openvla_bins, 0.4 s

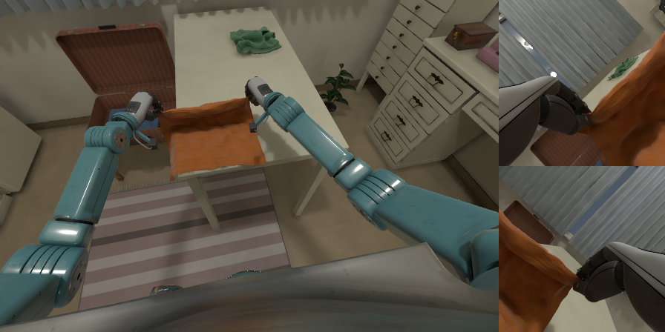R 4 -231 703, -24 -4 97, -32 -94 -11, 0, tips 14 45 122, 21 56 125, 4 53 123. L -294 -177 671, 6 -8 99, -9 99 8, 0, tips 15 -44 123, 22 -54 125, 5 -52 124. Base. Head -10 58. Camera 1377, 0 -53 -85

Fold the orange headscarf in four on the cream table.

133 149 117 130 127 129 0 128 128 128 128 128 128 128 128 128 133 148 117 131 128 128 0 128 128 128 128 128 128 128 128 128 128 128 128 128 128
